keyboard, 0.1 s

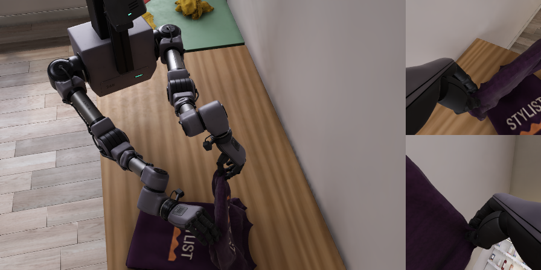R 30 1102 590, 71 48 -52, 42 -88 -23, 3, tips 17 36 125, 21 54 127, 5 54 127, -11 48 122, -28 49 109. L 64 1101 798, -30 95 -11, -94 -27 22, 3, tips 13 -35 125, 21 -52 126, 5 -53 127, -11 -48 122, -28 -48 109. Base. Camera 1370, 0 75 66, 100 0 0

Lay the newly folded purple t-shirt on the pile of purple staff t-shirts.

R> a5 f7 s1 j1 x3 L> a5 f7 s1 j2 x3
